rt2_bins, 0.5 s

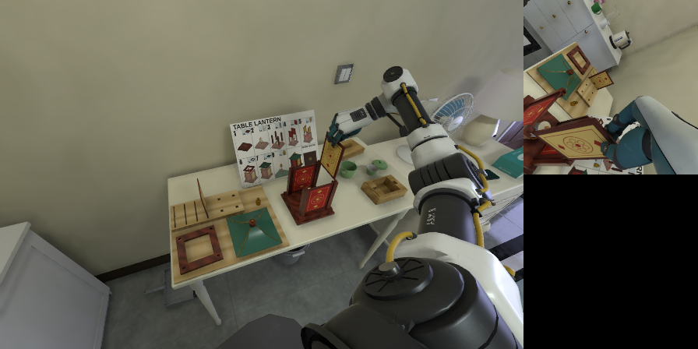R 423 -609 328, 42 -1 -91, 27 96 12, 0, tips 15 38 124, 23 52 126, 7 53 125, -10 40 61, -20 37 56. Base. Head -34 43. Camera 59 -54 752, 60 -41 -69, -57 -82 0

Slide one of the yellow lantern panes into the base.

0 128 128 117 128 128 128 255 128 128 128 128 128 128 128 128 128 128 128 128 128 128 128 128 128 128 128 128
